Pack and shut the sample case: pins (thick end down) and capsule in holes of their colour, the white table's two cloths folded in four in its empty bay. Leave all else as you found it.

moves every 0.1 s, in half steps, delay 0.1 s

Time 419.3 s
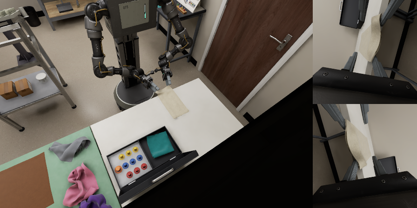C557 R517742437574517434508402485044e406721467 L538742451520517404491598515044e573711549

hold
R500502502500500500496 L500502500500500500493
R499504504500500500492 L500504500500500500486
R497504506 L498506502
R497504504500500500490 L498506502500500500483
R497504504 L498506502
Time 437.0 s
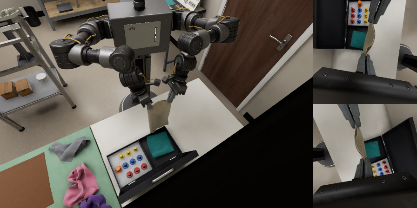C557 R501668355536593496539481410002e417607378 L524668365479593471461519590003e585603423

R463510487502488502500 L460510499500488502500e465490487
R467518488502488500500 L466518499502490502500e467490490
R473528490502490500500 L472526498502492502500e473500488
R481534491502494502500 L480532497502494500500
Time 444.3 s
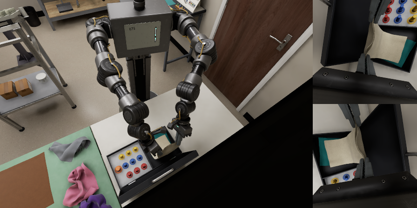C557 R518703307548585479545456422002e455635378 L540703320494585448455544578003e569627410

R506508489 L508508489494500497500
R506508489496500497500 L506506489494500497500
R505504493
hold
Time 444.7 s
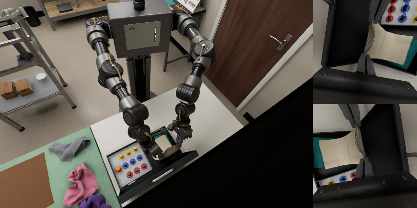C557 R519704305549584478544454423002e456638379 L541704318495584446456547577003e569628410

R502498500498500500500 L500500500
R502500502
R500500500 L498500500
R498500500
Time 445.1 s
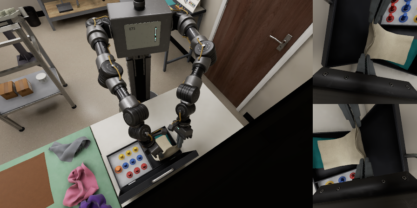C557 R519704305549584477544453424002e455637378 L541704318495584446456547577003e569628410

hold
hold
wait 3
R502498500
hold
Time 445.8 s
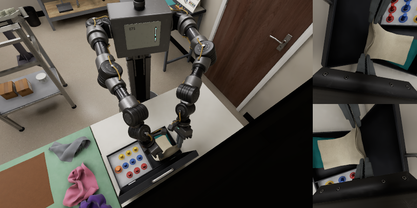C557 R519704305549584477544453424002e455637378 L541704318495584446456547577003e569628410

hold
hold
hold
R500502500
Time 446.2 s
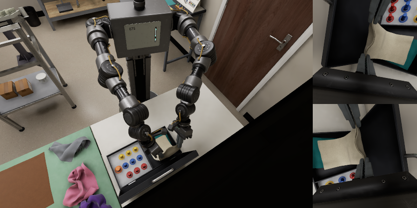C557 R519704305549584477544453424002e455637378 L541704318495584446456547577003e569628410

R497506504 L499506504
R497514508 L497514506
R494522511502502500500 L495524509502500500500
R494530513 L492528513502502500500
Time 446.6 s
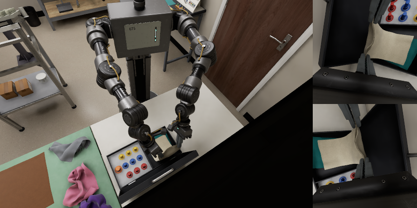C557 R518706307549584477544454423002e453638377 L541706319495584446456546577003e569630410

R490530515502502500500 L492530517502502500500
R489530519 L492530517
R487526520 L489528519
R487528522 L487528522
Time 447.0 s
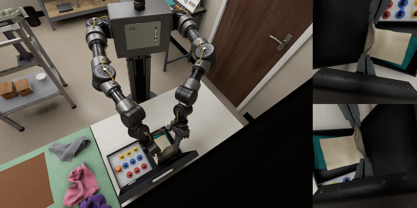C557 R516712310548585477544454422002e445641375 L539713323495585447456545578003e571633410

R487524522 L487524522
R487524524 L487524524e506504501
R487524524e463506491 L487524524
R487526524 L487524524498500500500
